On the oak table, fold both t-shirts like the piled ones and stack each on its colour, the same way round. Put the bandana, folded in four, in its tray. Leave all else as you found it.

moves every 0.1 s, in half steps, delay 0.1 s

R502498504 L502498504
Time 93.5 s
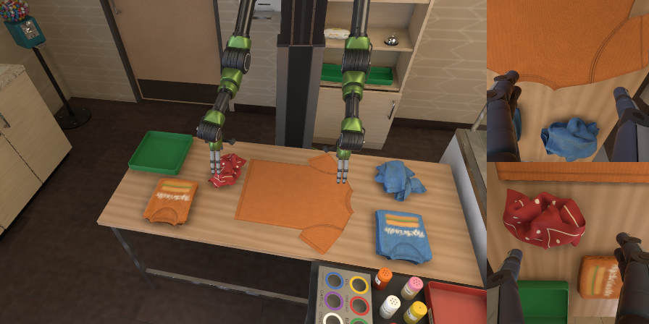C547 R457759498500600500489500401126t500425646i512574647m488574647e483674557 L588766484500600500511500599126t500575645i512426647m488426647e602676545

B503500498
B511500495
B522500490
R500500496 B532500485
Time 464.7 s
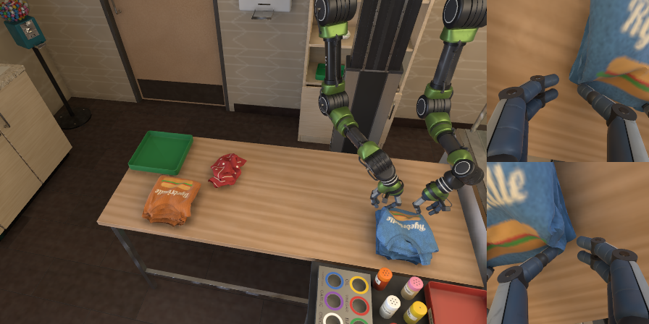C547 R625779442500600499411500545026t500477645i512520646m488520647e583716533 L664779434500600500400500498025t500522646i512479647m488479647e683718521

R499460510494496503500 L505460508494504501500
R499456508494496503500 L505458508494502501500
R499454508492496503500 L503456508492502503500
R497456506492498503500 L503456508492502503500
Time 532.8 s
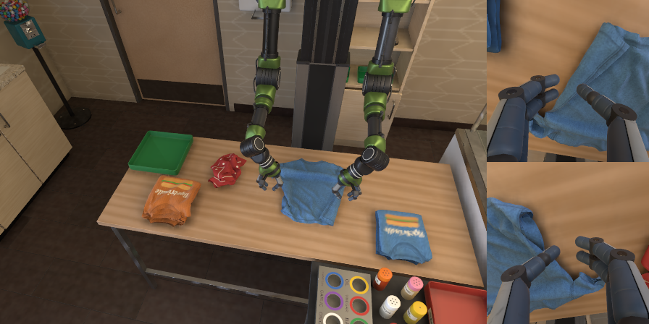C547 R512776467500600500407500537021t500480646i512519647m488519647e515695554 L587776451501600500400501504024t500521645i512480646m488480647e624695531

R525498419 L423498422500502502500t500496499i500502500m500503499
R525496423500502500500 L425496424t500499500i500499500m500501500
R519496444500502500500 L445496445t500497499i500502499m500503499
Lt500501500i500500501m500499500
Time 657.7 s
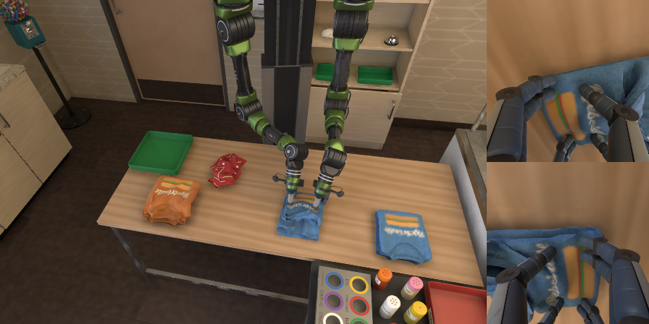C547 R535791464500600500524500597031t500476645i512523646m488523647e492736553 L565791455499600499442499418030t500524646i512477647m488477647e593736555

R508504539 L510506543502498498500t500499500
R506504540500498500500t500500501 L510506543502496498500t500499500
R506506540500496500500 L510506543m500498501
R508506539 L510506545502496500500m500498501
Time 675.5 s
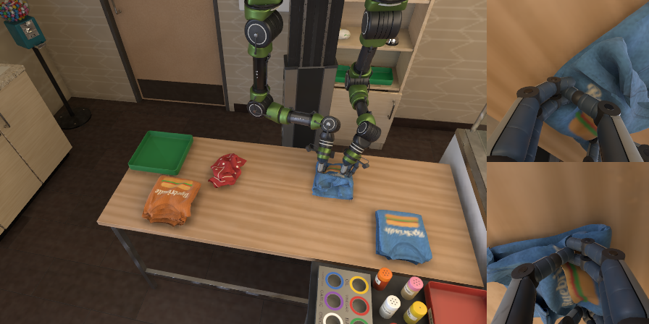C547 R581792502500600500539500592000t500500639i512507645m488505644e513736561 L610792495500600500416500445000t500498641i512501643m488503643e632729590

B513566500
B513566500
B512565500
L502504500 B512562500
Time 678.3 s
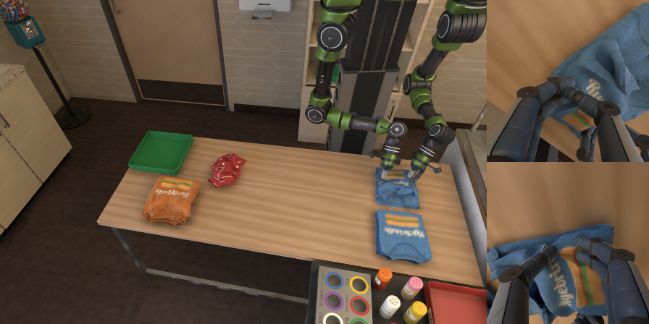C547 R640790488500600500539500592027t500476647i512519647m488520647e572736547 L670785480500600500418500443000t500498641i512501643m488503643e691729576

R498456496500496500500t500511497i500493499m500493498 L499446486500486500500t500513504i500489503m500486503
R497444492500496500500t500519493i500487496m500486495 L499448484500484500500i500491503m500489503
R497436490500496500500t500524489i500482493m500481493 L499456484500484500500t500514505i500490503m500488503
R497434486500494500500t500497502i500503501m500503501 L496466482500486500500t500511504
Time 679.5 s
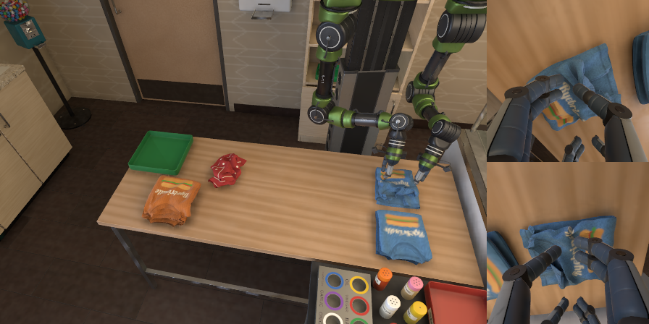C547 R637773478500600500530500595017t500482646i512517646m488516647e576737545 L668774467500600500434500425013t500516645i512485647m488485647e692733564

R484498435500490500500i500499500 L489502449500486500500
R484498433498490500500i500501500 L490500451498486500500
R484496435498492500500i500499500 L490500453498488500500
R482498437498492500500 L492500457498488500500
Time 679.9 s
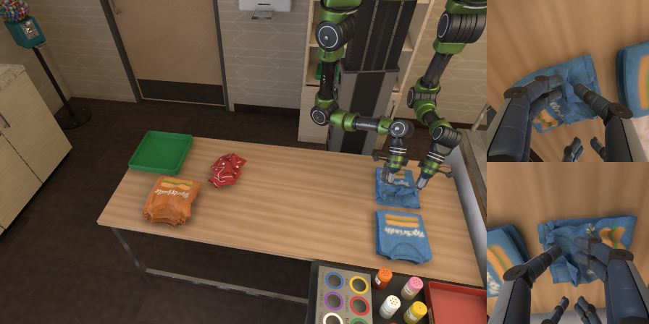C547 R635773468500600501526499597016t500483646i512517646m488516647e579737543 L667774460500600500439500420015t500517645i512485647m488485647e691735558

R485498443498492500500 L492502461500490500500
R486498451t500501500i500501500 L493502466500490500500
R489498463500496500500i500499500m500499500 L494502474
R492498473 L496502482
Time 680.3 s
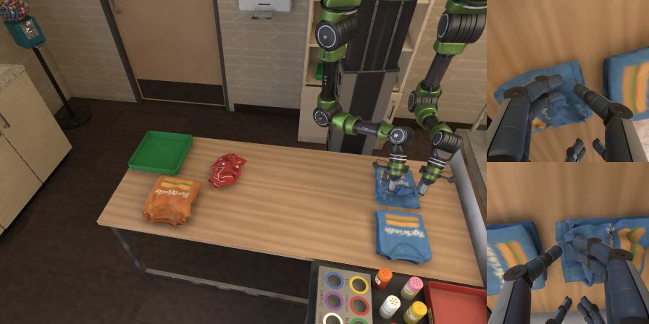C547 R633773459500600500522500598015t500484646i512516646m488516647e581737540 L666775453500600500444500417015t500517645i512485647m488485647e690736552

R495500484500498500500 L497506490
R497504492 L500508496
R498508496 L498514498
R498512498 L498518498
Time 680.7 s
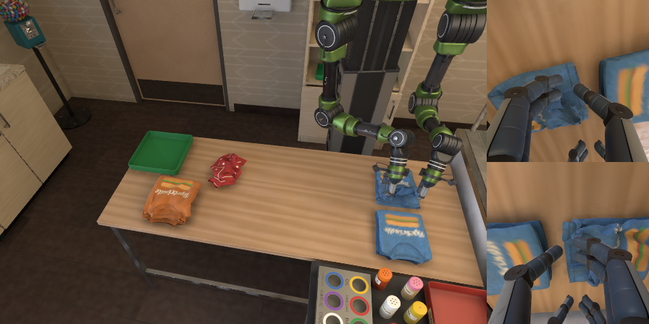C547 R632773456500600501521499598014t500484646i512515646m488515646e582736538 L665776451500600500445500417015t500517645i512485647m488485647e690736549

R498516500 L498524500
R498520500 L500528500
R498522502 L500530500
R498522502 L500530500
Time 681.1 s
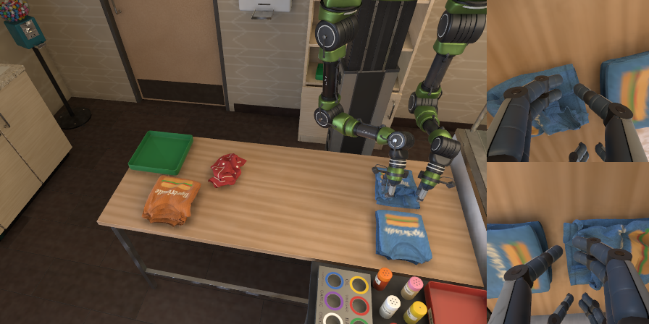C547 R632776456500600501521500598014t500484646i512515646m488515646e582736539 L665780451500600500445500417015t500517645i512485647m488485647e690736550

R498516502 L500522502
hold
hold
L498502502
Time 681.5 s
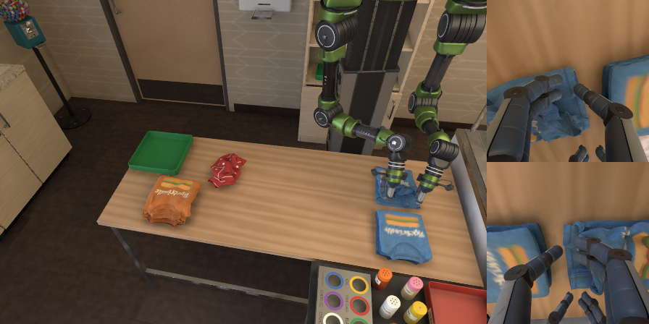C547 R632779456500600500521500598014t500484646i512515646m488515646e582736539 L665783451500600500445500417015t500517645i512485647m488485647e690736550

hold
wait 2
L500498502
R500508502t500499500i500501500m500501500 L498504504t500501500i500499500m500499500
R502524504 L499514508502498498500
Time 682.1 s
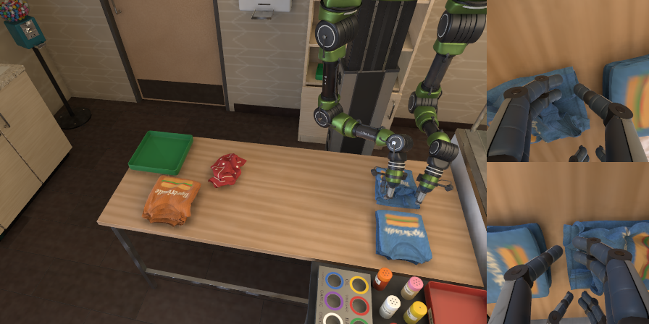C547 R632779456500600500521500598014t500484646i512515646m488515646e582736539 L665784451500600500445500417015t500517645i512484647m488484647e690736550

R503538506502500500500 L497522510t500502500i500498500m500498500
R503544506504500498500 L497526510502500498500t500501500
R503544508 L497526510502500498500i500499500
R503540508 L497526508
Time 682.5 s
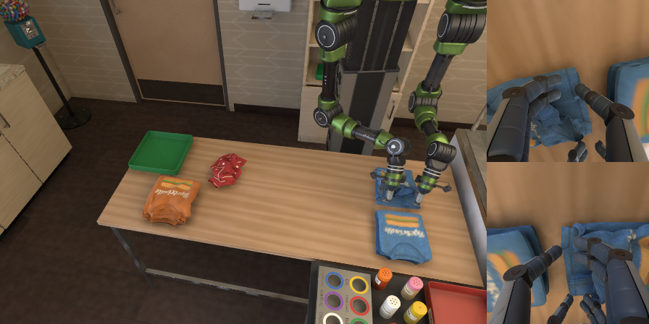C547 R632785457500600502521498598015t500483646i512516646m488516647e582736540 L665788452501600501445502416018t500518645i512483647m488483647e690736551

R503536508502500500500 L499522506
R501532508 L498520504
R501528510 L500518504
R501522510 L498516502
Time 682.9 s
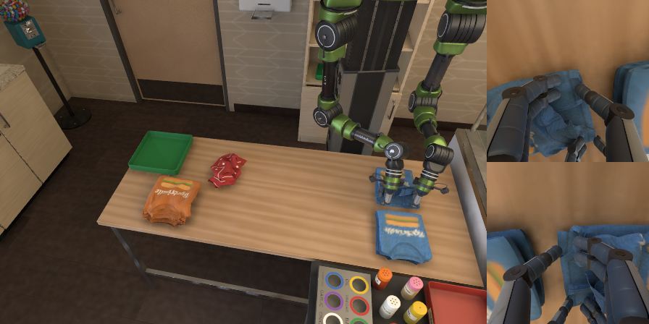C547 R633791458500600503521497598015t500483646i512516646m488516646e581737540 L665791453501600502446502416018t500518645i512483647m488483647e690736551

R501516508 L500512502500500500500
hold
Ri500501501m500502501
hold
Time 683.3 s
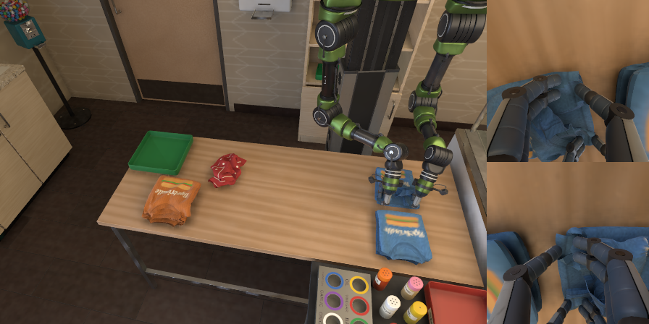C547 R633792458501600503521497598014t500483646i512515646m488514645e581736540 L665792453501600502446502416018t500518645i512483647m488483647e690736551

Rm500504502
hold
Ri500502501 Lt500501500
R500504504t500503499i500499500m500501501 Lt500498499i500503499m500502499
Rt500508497i500495499m500497500 L500502504t500492497i500507498m500507498
R501506506t500516493i500489496m500491497 Lt500484493i500513495m500513495
R501504506t500523488i500482492m500484493 L503500506t500476488i500519492m500519492
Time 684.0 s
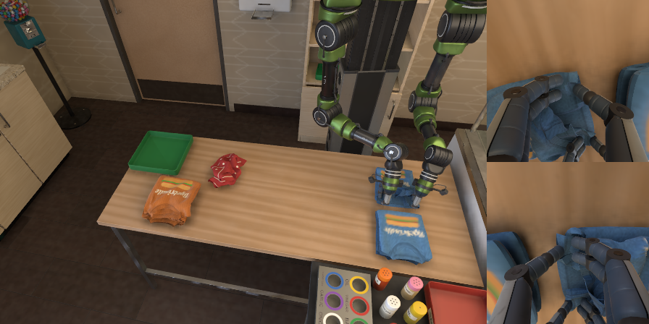C547 R633792459501600503521497598006t500488644i512512646m488512645e581737540 L665793453501600502446502416009t500513643i512487645m488487645e690736551

R501504506t500523486i500481490m500481491 Lt500477487i500520491m500520491
R501502506t500516490 L503498506t500484491
R501500508t500515491i500486493m500486494 L503498506t500485492i500514493m500516493
L503500506i500514493
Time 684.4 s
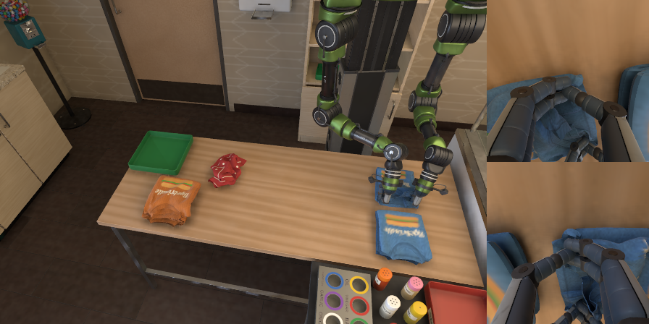C547 R633793459500600503521497598000t500501638i512503642m488504642e581737541 L665793453501600502446502416000t500502638i512496642m488495643e691736552

R499500506i500486494 L503500506t500485491i500514493m500516492
Rt500514492m500487494 L503500506t500484491i500515493
Ri500486493m500487493 Lm500517492
Rt500515491i500485492m500486493
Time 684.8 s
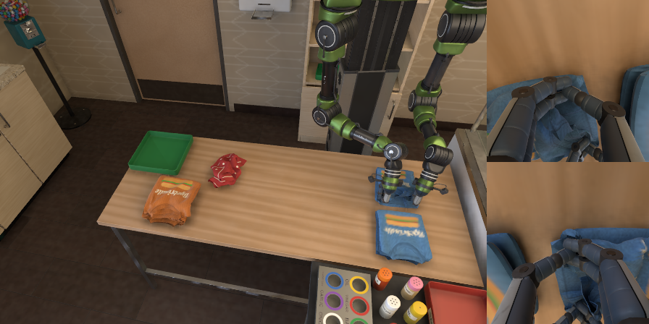C547 R633793460500600503521497598000t500501638i512502643m488502642e580737541 L666793454501600502446502416000t500501639i512497643m488495643e691736552

Lt500483490i500516492m500518491
hold
R500500502t500515490m500486493
Li500516491m500518490
Lt500482489
hold
Li500516491
hold
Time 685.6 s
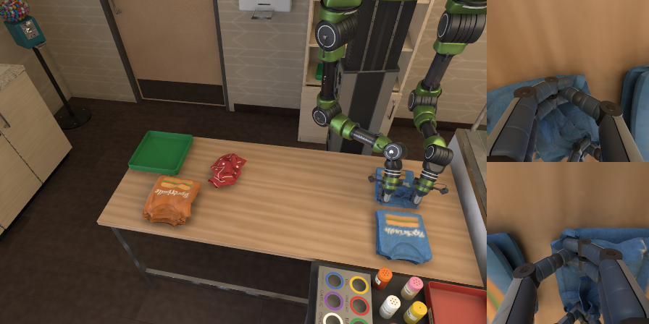C547 R633793460500600503521497598000t500502638i512502642m488502642e580737541 L666793454501600502446502416000t500498638i512498643m488498643e691736553

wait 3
R498492500 L498490500
R498482498498500500500 L498482498
R498476496 L498474496
R498472496 L498472496498500500500
R498470496498500500500t500516490i500485492 L497470494
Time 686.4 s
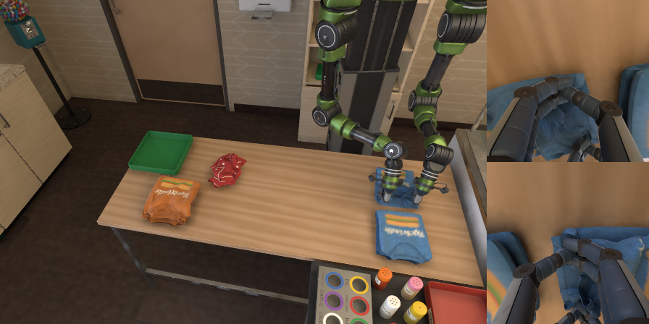C547 R633791459500600502521498598000t500502638i512502642m488502642e580737541 L665790454501600502446502416000t500498638i512498643m488498643e691736552

R498470496 L497470494
R498470496498500500500t500492507i500503504m500503504 L497470494498500502500
R497470494 L497470494t500508507i500498504m500498504
R497470494498500500500t500495506i500500503m500500503 L497472494
